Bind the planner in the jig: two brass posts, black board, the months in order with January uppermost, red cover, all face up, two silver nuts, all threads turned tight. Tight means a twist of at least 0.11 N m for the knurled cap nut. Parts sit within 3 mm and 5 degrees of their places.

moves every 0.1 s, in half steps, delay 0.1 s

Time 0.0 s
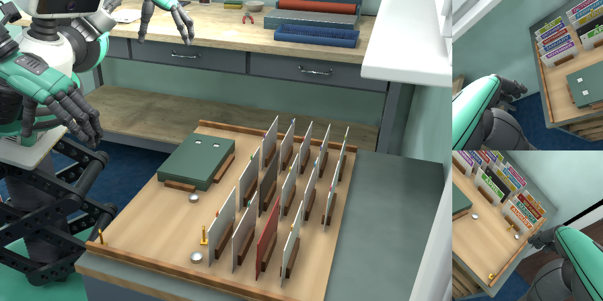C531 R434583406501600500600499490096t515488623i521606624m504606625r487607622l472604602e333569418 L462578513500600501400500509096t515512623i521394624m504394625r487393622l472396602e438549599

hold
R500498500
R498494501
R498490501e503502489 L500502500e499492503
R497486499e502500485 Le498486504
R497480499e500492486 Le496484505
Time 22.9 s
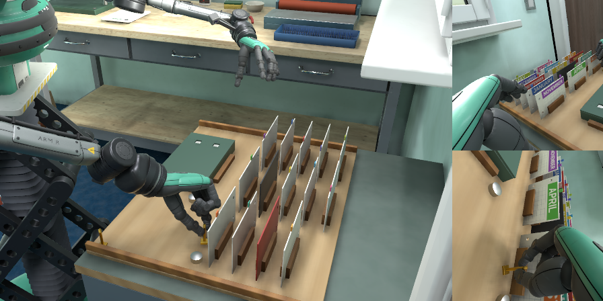C531 R490632404543587474561493579000t521540624i522558626m506543574r490540567l479539561e396543361 L516609527489578438442545568096t515512623i521394624m504394625r487393622l472396602e429567587

Rt500502500i499495499
Rt501503500
Rt501504499
Rt501505499
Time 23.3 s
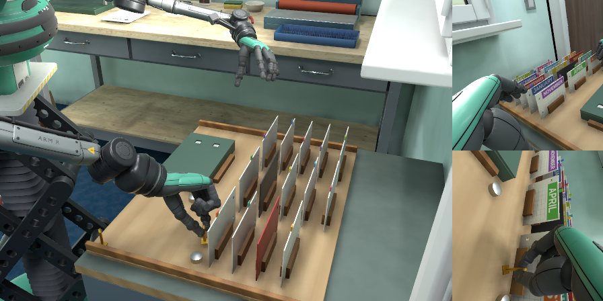C531 R490632404543587474561493579000t521539625i521556626m506543574r490540567l479539561e396543361 L516609527489578438442545568096t515512623i521394624m504394625r487393622l472396602e429567587

R498486501t501505498
R498460501t501504499
R500444519500502500500
R503442553500506500500
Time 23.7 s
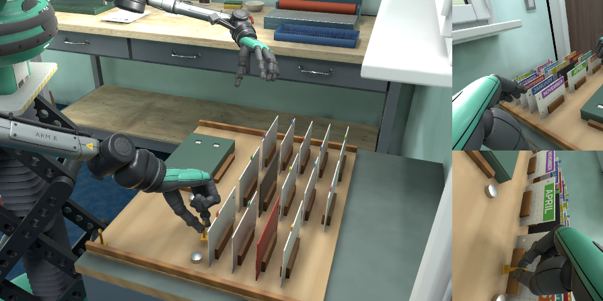C531 R490628404543587474561493579000t522540625i521556626m506543574r490540567l479539561e395542360 L516609527488578438442545568096t515512623i521394624m504394625r487393622l472396602e429567587

R504458585500512500500
R504480611500516500500
R507494623499518498500e590536526
R506500626499518498500e604542541
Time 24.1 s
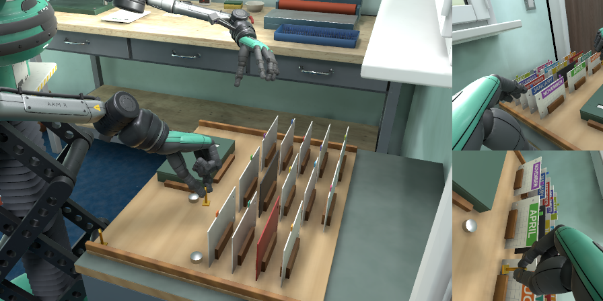C531 R491619421541587471567493574000t522540625i521556626m506543574r490540567l479539561e401544361 L516609527489578438442545568096t515512623i521394624m504394625r487393622l472396602e429567587

R505498624499518498500e609544557
R502500627500518500500e609546571
R503500625500516500500e605546588
R505500624500516500500e596548603
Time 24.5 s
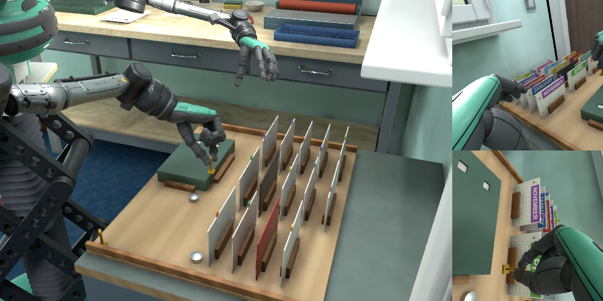C531 R492619448537587466577493564000t522540625i521556626m506543574r490540567l479539561e424553373 L516609527489578438442545568096t515512623i521394624m504394625r487393622l472396602e429567587

R504498623499518498500e585544612
R504500618499516498500e569538617
R502506593499512498500e546530596
R499520555500506500500e521522560
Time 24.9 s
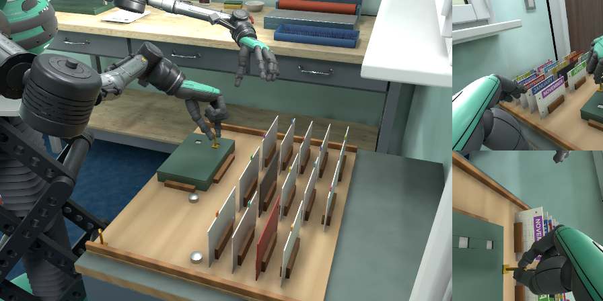C531 R494619474532586461584493553000t522540625i521556626m506543574r490540567l479539561e443563397 L516609527489578438442545568096t515512623i521394624m504394625r487393622l472396602e429567587

R499524524500502500500
R500512507
R500504500502500499500
hold
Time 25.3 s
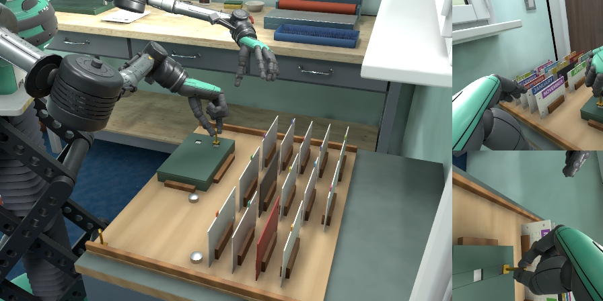C531 R494623482531586460586493550000t522540625i521556626m506543574r490540567l479539561e446566405 L516609527489578438442545568096t515512623i521394624m504394625r487393622l472396602e429567587

hold
hold
R499500498500496500500
R499502498500490500500
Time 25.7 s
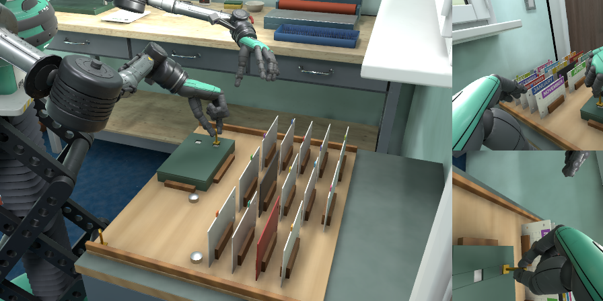C531 R494623482531586460586492550000t522540625i521556626m506543574r490540567l479539561e446566405 L516609527489578438442545568096t515512623i521394624m504394625r487393622l472396602e429567587

R499502498501488502500
R497502499501490502500
hold
R500500500500498500500
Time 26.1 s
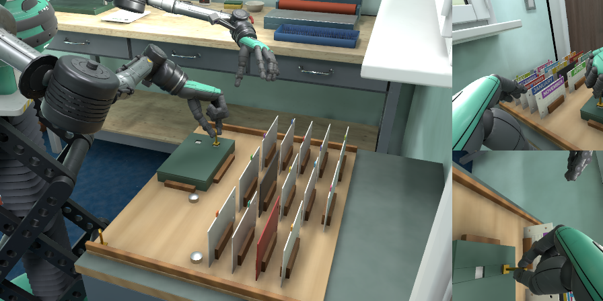C531 R494624482533587463582493557000t522540625i521556626m506543574r490540567l479539561e445566403 L516609527489578438442545568096t515512623i521394624m504394625r487393622l472396602e429567587

hold
hold
hold
R500502500501500502500
R500504500
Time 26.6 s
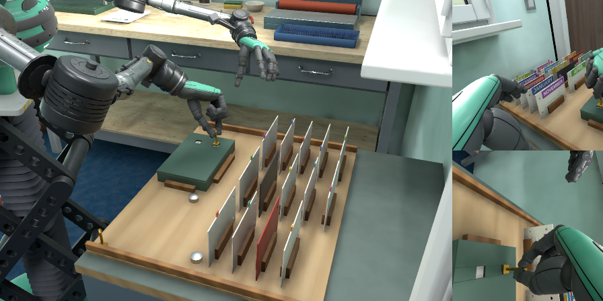C531 R494624482534587463582493557000t522540625i521556626m506543574r490540567l479539561e445566402 L516609527489578438442545568096t515512623i521394624m504394625r487393622l472396602e429567587

R500504500
R500504500
R500504500
hold
